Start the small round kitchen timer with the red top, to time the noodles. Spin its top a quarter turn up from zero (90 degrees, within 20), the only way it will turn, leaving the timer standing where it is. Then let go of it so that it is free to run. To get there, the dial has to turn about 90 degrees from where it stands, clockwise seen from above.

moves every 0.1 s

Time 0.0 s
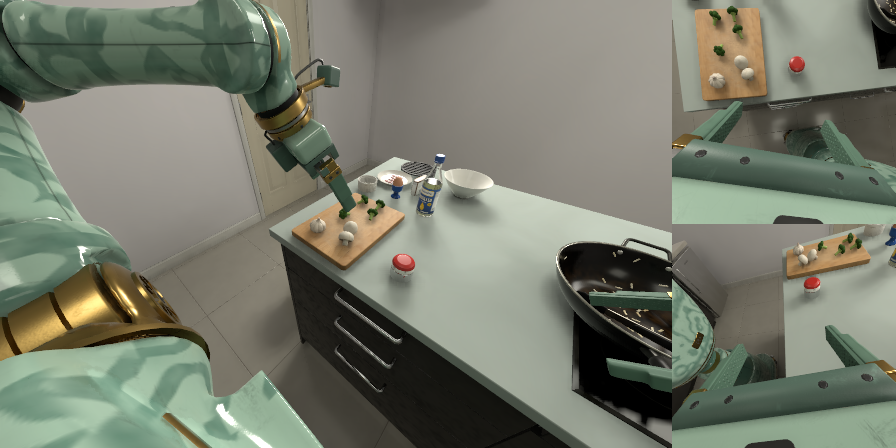C538 R593580290430554547558504582110e617574198 L499549337540588526550503413110e405506315

hold
hold
L498500502500499499500
L496501505500497499500
L494502509500496498500e495505498
R499499499 L493503513501494497500e493507498
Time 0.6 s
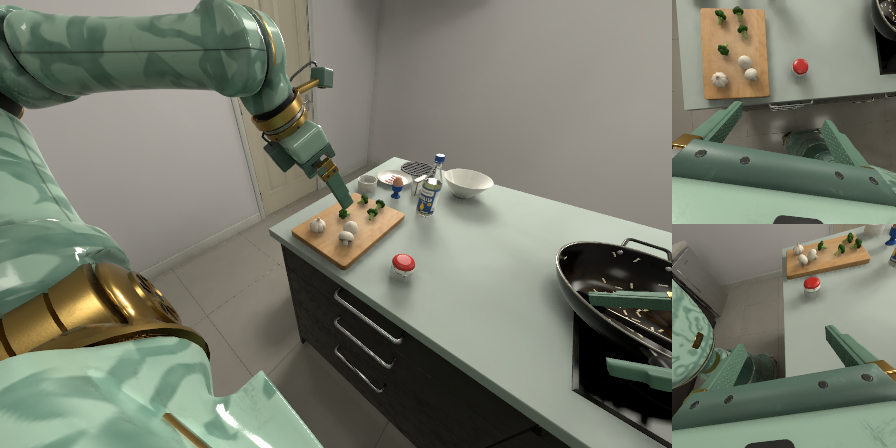C538 R593580290430554547558504582110e617574198 L497550340540587528554502416110e404507315

L491505515501492496500e491511498
L489507517500491496500e490514499
L489509519500491495500e490517499
L489512520500490494500e489519499
L490514520500490494500
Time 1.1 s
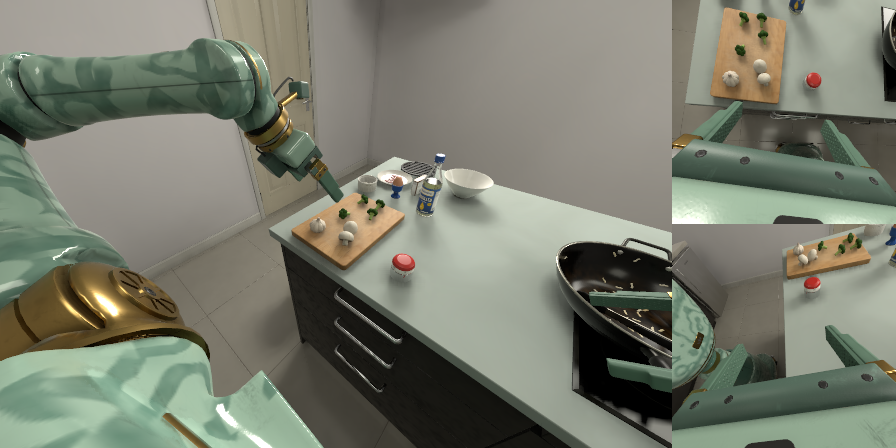C538 R593580290430554547558504582110e617574197 L492555350543583535568496426110e398516315

L491516520500490494500
R500500500 L493520519499490494500e493526504
L497522517499490493500e496527505
L502523514499492493500e499528507
L508525511499494494500e501529510
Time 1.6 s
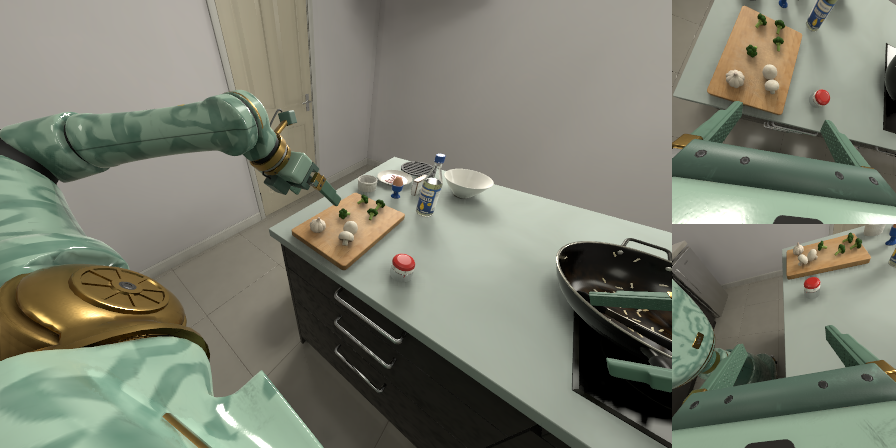C538 R593580290430554547558504582110e618574198 L490565359547579540577486438110e395530317

L513525509500495494500e506529513
L518525505500496495500e509526515
L523524502501498495500e513522515
L527523499501500496500e516521517
L529520496502502497500e518520518
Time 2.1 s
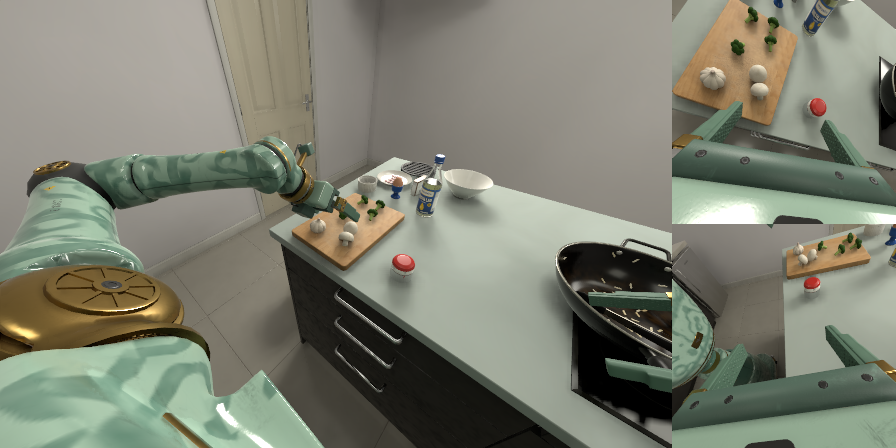C538 R593581290430554547558504581110e617575198 L503581362553574543578478441110e401545326

L530516493504503497500e519512517
L532514491505504497500e522506517
L531512490505505498500e522502516
L529511490506506499500e522499515
L526509490506506500500e522497514
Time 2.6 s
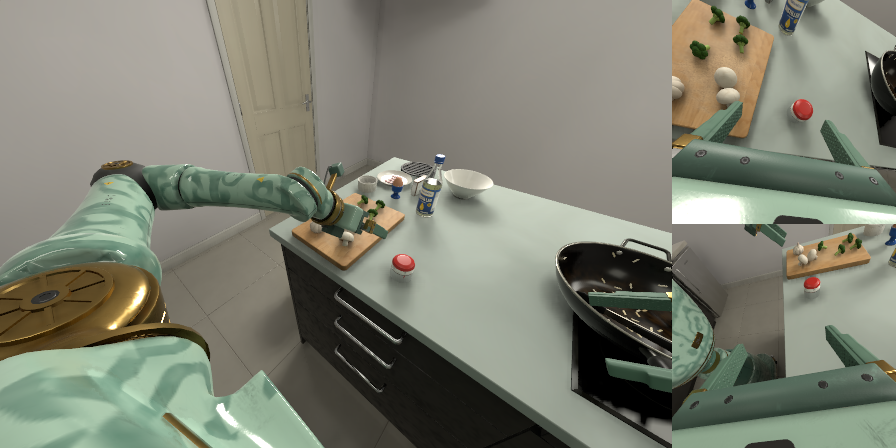C538 R593580290430554547558504582110e617574198 L519588357559567545572482433110e413548334

L523507490507506500500e521492513
L520506490507506500500e519490511
L517504491507505501500e519491509
L513503493507505501500e517489507
L510503494507505501500e513487506
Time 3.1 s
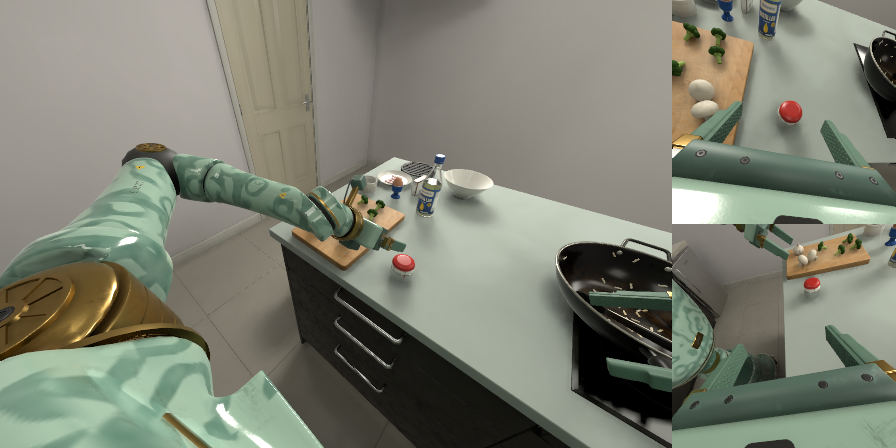C538 R593580290430554547558504582110e618574198 L529590353563562547564492424110e424543340

L508502496506504501500e512490504
L506501498505503501500e510490503
L503501498504503501500e507491502
L502501498503502501500
L502500499502501501500
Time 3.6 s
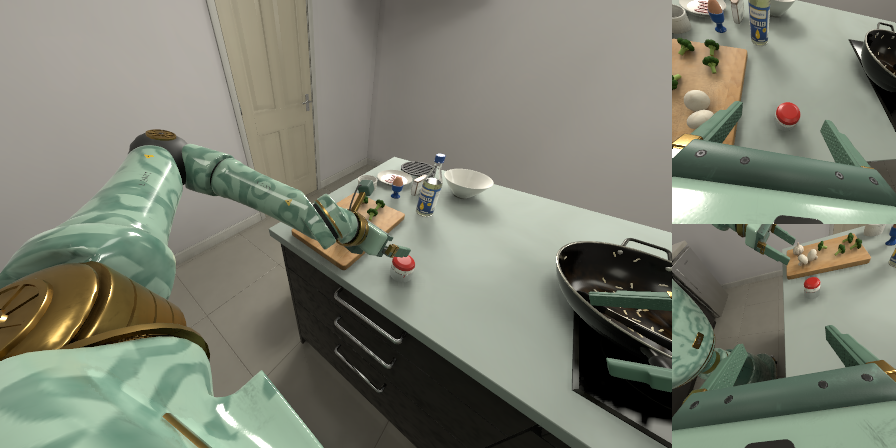C538 R593580290430554547558504582110e617574197 L532590352564559549560499420110e428538342

Le502495501
hold
hold
hold
R490504506501503499474 L501502499500500500470
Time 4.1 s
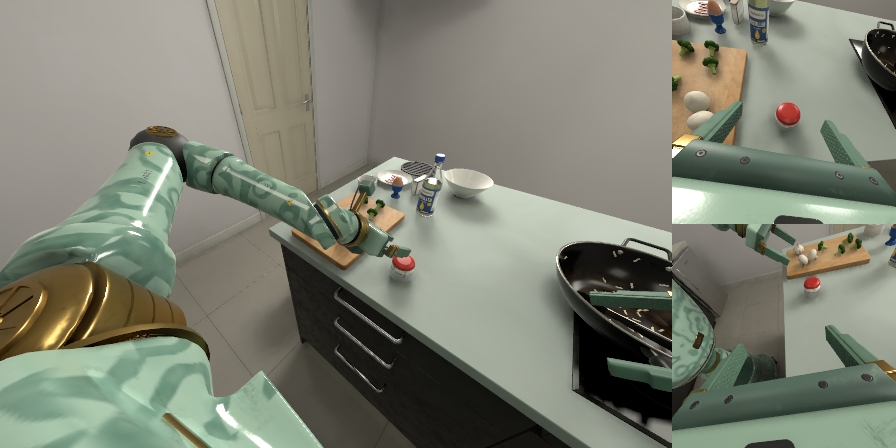C538 R593580290430554548558504581110e617574198 L532590352564559549560500420110e429537342

R479510514503507498500 L503505499
R470515521504510498500 L504508499
R466518527504512498500 L505510498
R466520530504512498500 L506510498
R468521531504512499500 L506510499
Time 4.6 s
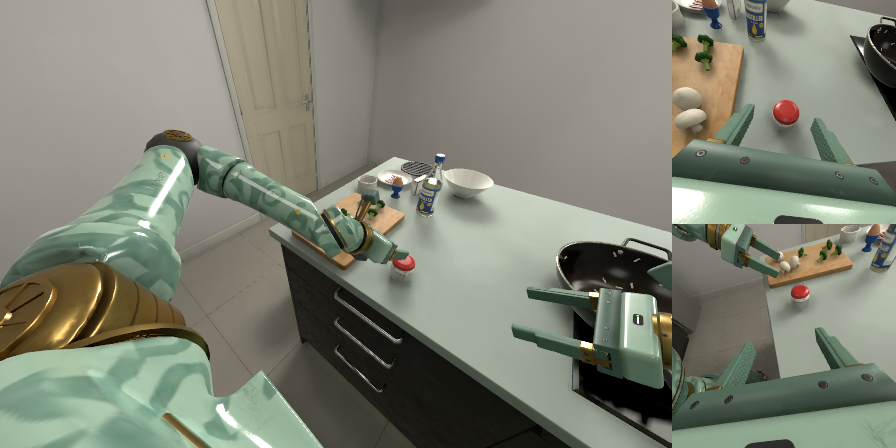C538 R576589304443553563573497569084e612584201 L535595351564559549560500420080e433539343

R470522533504510500500 L506510499
R472524535504509500500e475524522 L506511499
R476526536503508501500e473523523 L507510499
R479527537502506502500e473519524 L506510499
R482528538502505503500 L506510499
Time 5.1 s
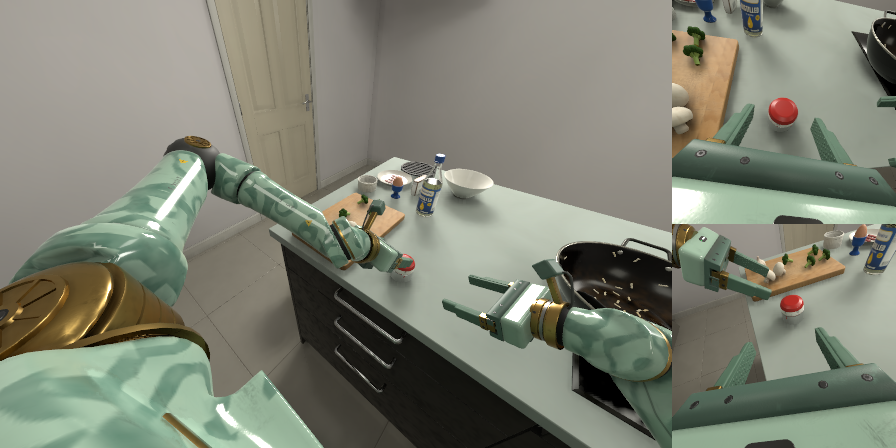C538 R563603323451547573582495558084e599596213 L538601351564559549560500420080e439542345

R484528538502504504500 L506510500
R487527536502503504500 L506509501
R491525534502502504500 L506508500
R495520528502501503500 L504507500
R498515520501501503500 L503505500
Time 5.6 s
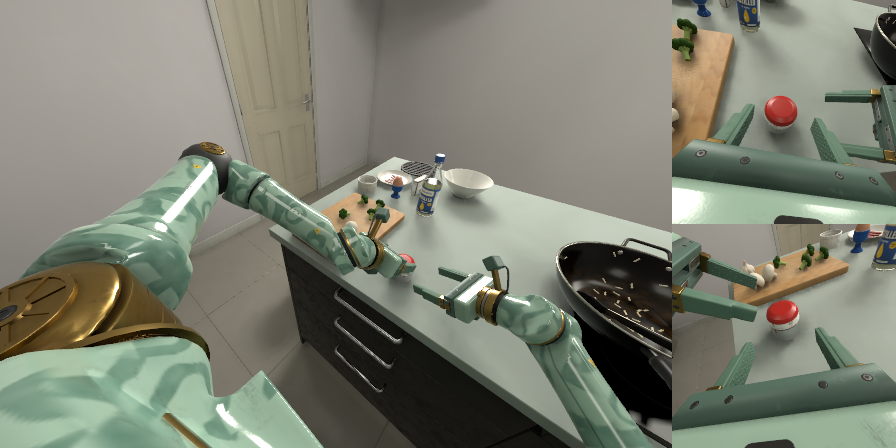C538 R557615341450541576584500555084e586600226 L541606351564559549560500420080e443544345

R499508510
hold
hold
hold
R495506507 L504503504
R490511515 L508507507
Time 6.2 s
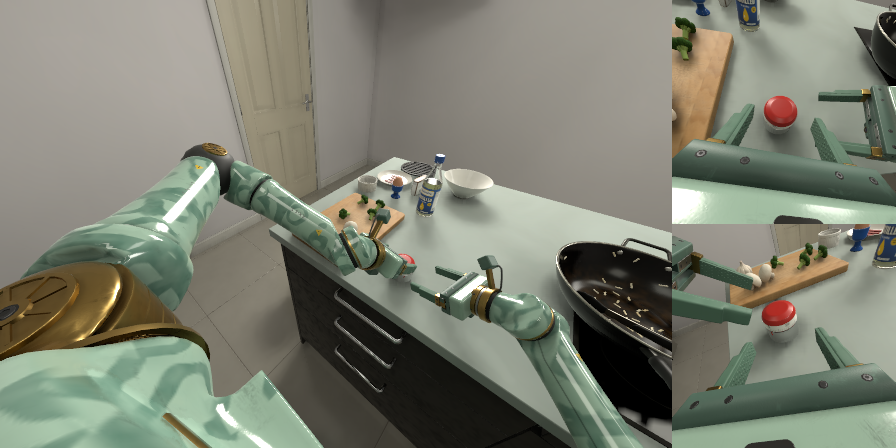C538 R557618344451541577584500554084e583600229 L542607352564559549560500420080e444545346

R485516522501499500500 L512512510500500499500
R482518525 L513514511
R483516523 L511514509
R487512518 L509511507
R491508513500500499500 L506507504
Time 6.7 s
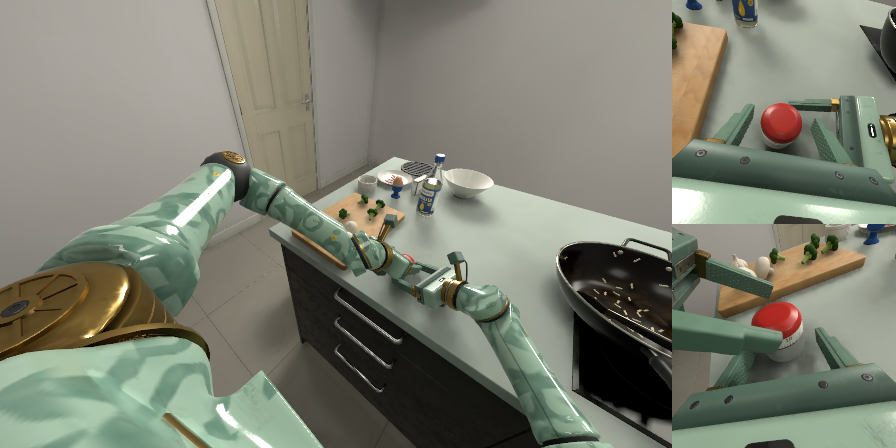C538 R548627355450540577584500555084e572596241 L548614357565559549560500420080e451549346

R494505508 L504504502
R497502504 L501502501
R499500501 L500501500
hold
hold
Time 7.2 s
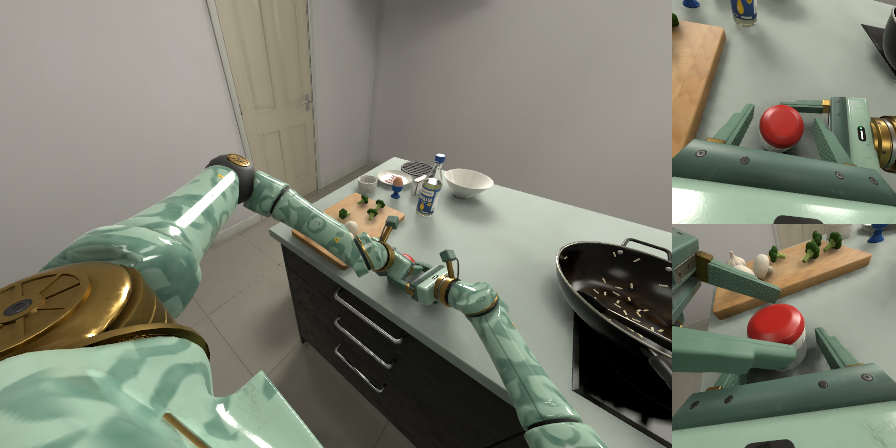C538 R547628358450541576584499555084e570594244 L549616358565559549560500420080e452549346

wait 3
L499498499
hold
hold
L500500500
hold
R500500500500500500460 L500500499501500500460
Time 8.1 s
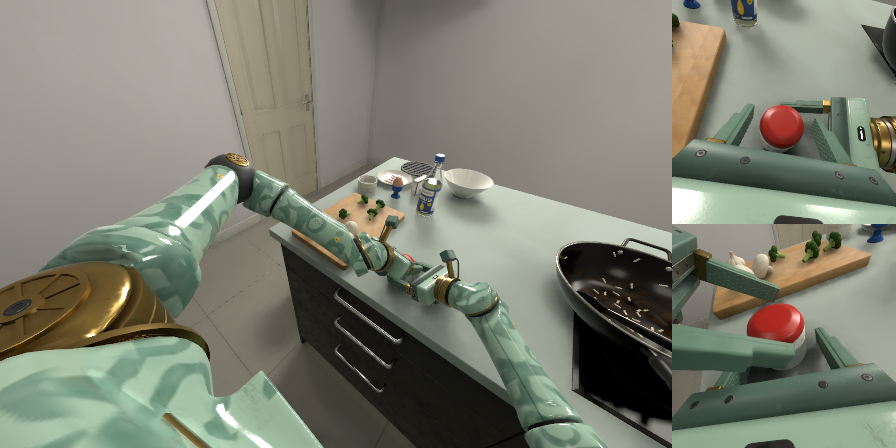C538 R547628358450541576584499555084e570594244 L549615358565558549560500420080e451549346

R499500500500500500460 L500500499501501500460
R499499500500500500460 L500501499500501501460
R500499499500500500490 L500501499500500501490
R500499499500500500490 L500501499500502500490
R500499500500500500490 L500501499500506500490
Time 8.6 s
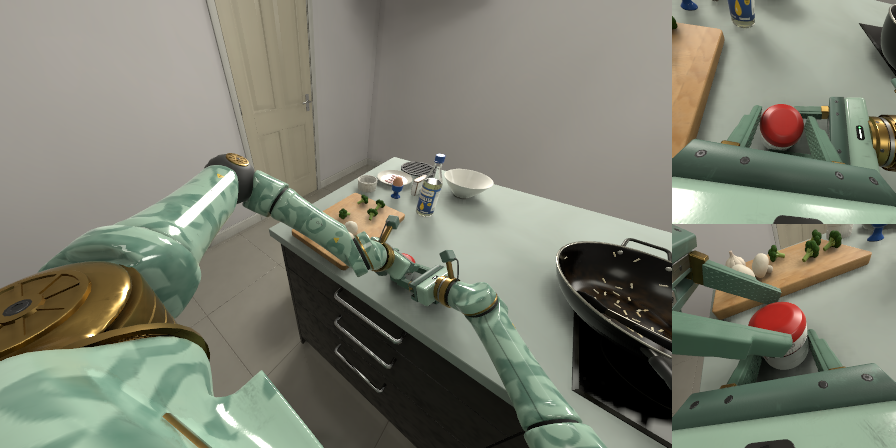C538 R547628358450541576584500555061e569594244 L549615358566558547558500419061e451549346

L500501499500512500500
L500501499500516501500
L500501498499519501500
L500501498499519501500
L500501497499519500500
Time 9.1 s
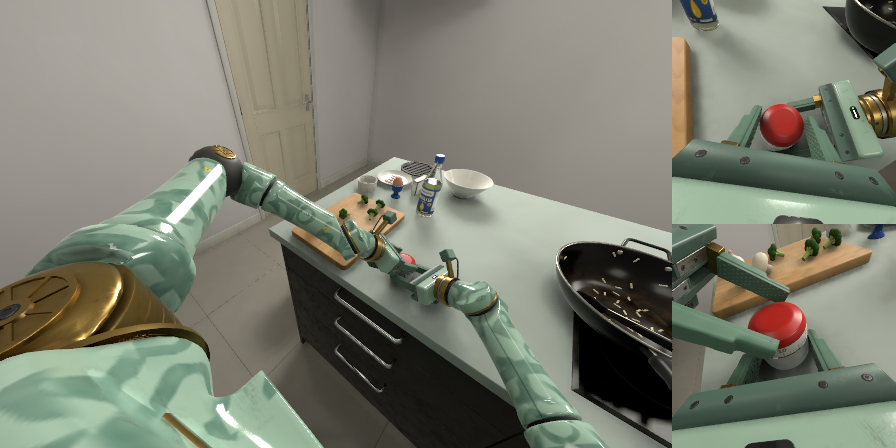C538 R547628358450542576584501555061e570593245 L550615358577558525530501405061e446546346

L500501497499519500500
L500501497499520501500
L500501497499520501500
L500501497499519501500
R500498499 L499501497499519501500
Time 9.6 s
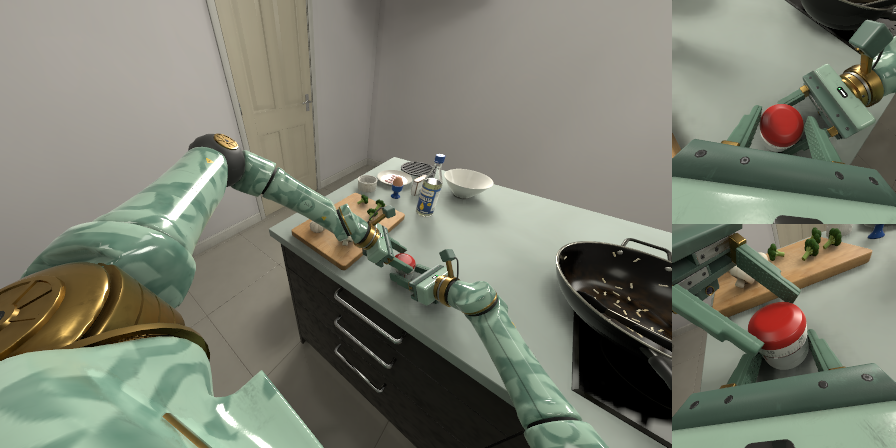C538 R547628358450541576584501555061e570593245 L550615357581559496494501400061e448541346

L499501497499519501500
L500501497499519500500e512505501
L500501497500519500500e511510501
L500501497500519501500e512514501
L500501497499520501500
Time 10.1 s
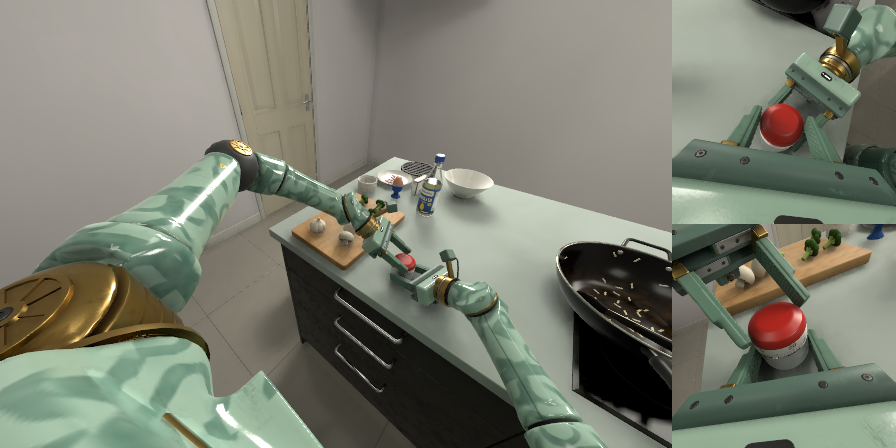C538 R547628357450541576584501554061e570594244 L550615356574559468460501409061e453543346

L499501497499519501500
L500501497499519501500
L499501496499519501500
L499501497499519501500
L499501497499520501500
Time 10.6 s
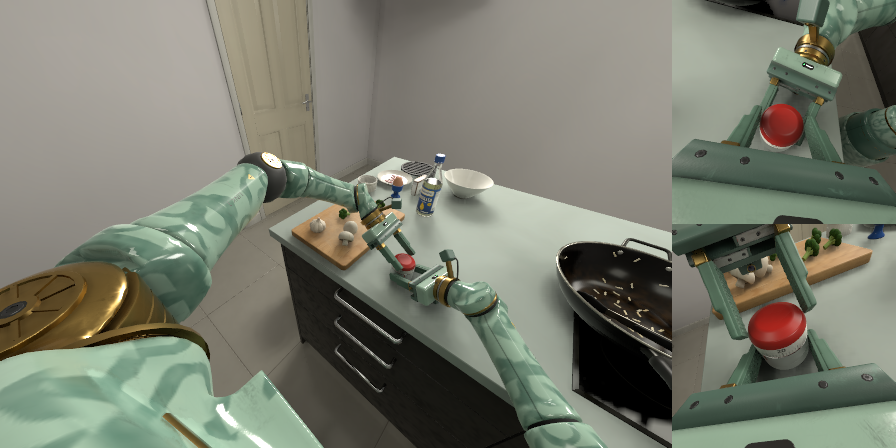C538 R547628357450541576584501554061e570594244 L549615355559559444430501428061e466548345

L500501497499518501500e532519491
L500501497500513501500
L499501497500508501500
hold
L499501498499502501500
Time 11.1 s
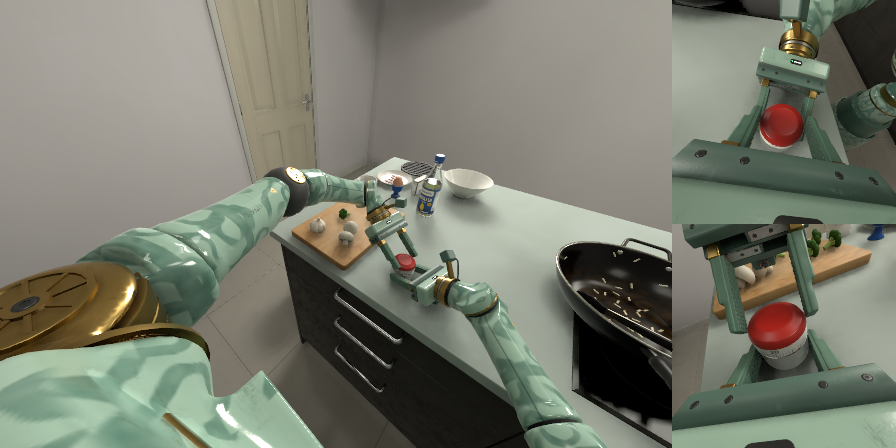C538 R547628357450541576584501555061e570594244 L549615355548559435419502441061e477554342

hold
hold
hold
L500499499500500500500
hold
hold
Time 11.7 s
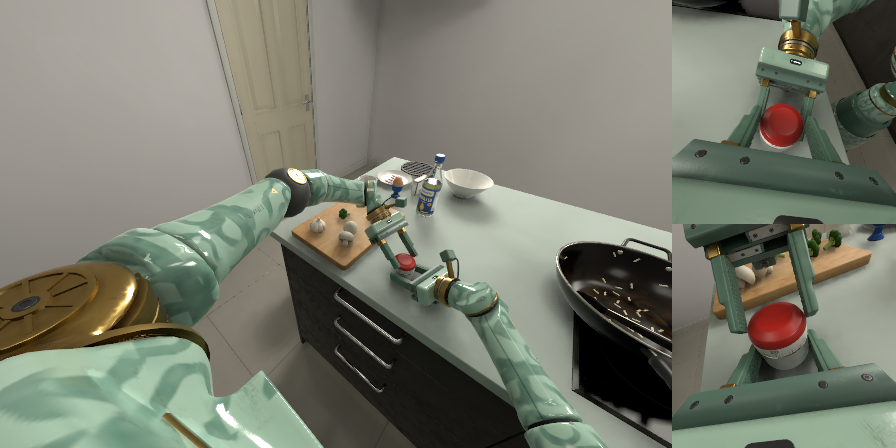C538 R547628357450541576584500555061e570593244 L549615355548559435419502441061e477554342

hold
R500499500501500500523 L499500499500500500519
hold
hold
R499500499
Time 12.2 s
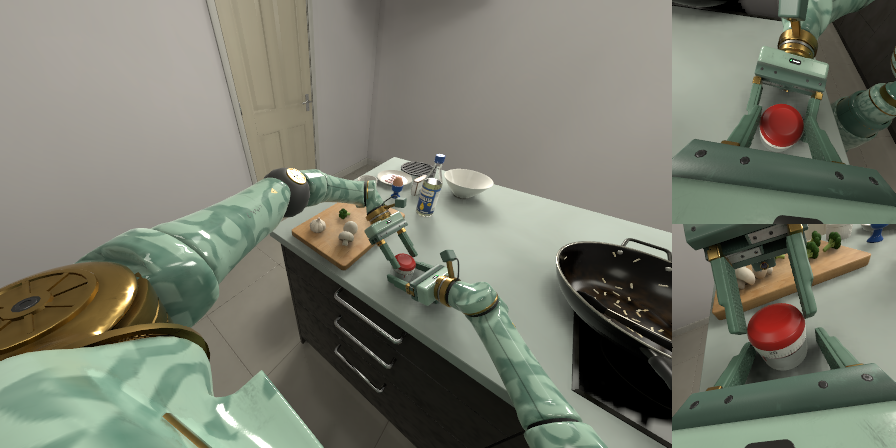C538 R547628358450540577584500555084e569593244 L549615355548559435419502441061e477554342

hold
hold
hold
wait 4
R501499498 L500499500500500501500
R502497496 L499498500
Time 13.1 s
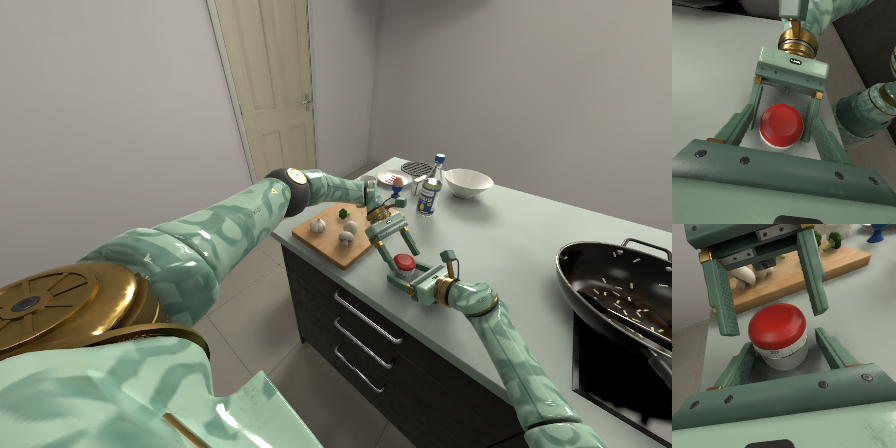C538 R547628357450540577584500555084e570594244 L549615355548559435419501441080e477554342

R506494490 L497492502500500501500
R510490483 L495485505
R513485477 L493478508
R516479474 L491474510
R516477473 L489473511
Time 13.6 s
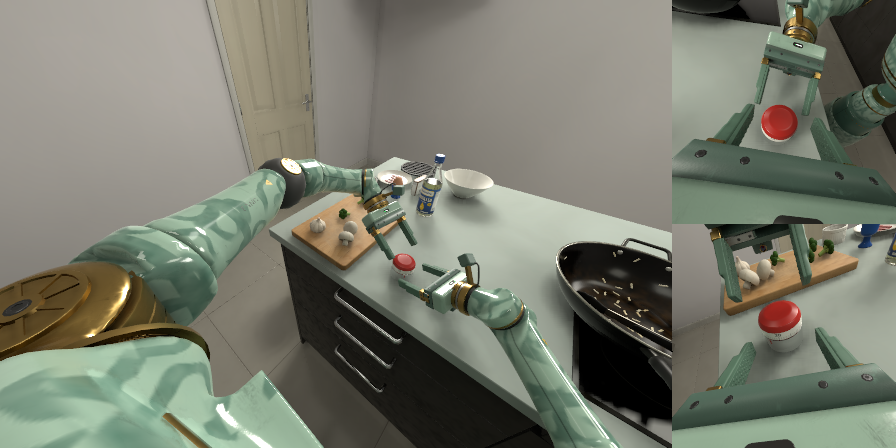C538 R553621348450540577584500554084e580598234 L546606359548559435419501441080e475549343

R515475473 L488474511
R513476477 L489476510
R511480482500500500500 L491481509
R507487489 L494488505
L498495502
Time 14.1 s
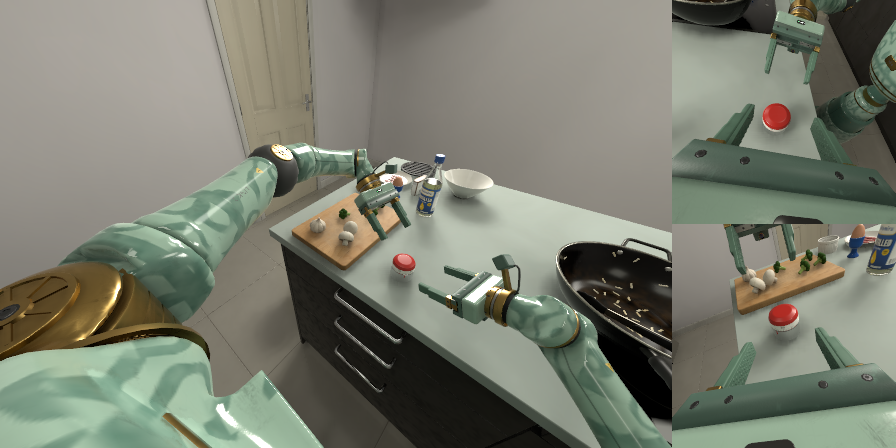C538 R560611337451541577584499554084e590599224 L541596364548559435419501441080e472544344

hold
hold
hold
hold
hold
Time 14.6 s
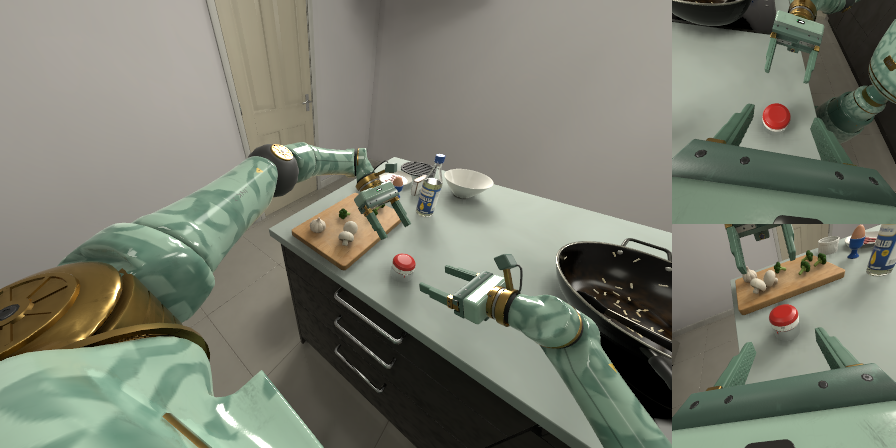C538 R560611337450540577584500555084e590598224 L541596364547559435419500441080e472544344

hold
hold
hold
hold
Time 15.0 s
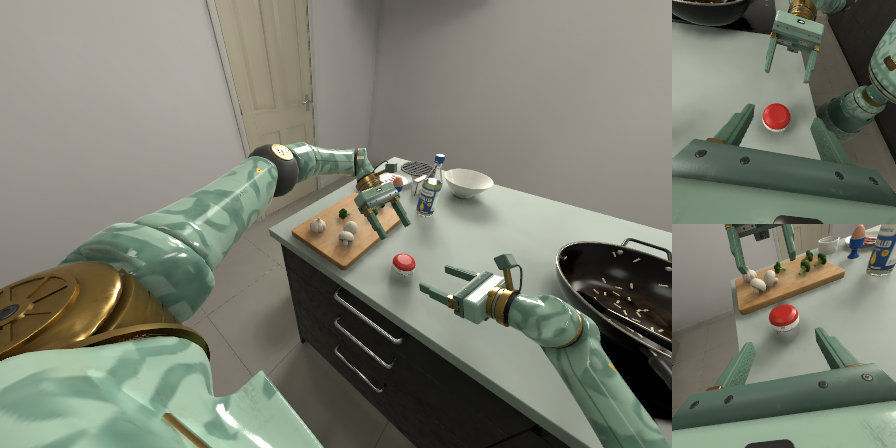C538 R560611337450540577584500555084e590598224 L541596364547559435419500441080e472544344

hold
hold
hold
hold
hold
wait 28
done
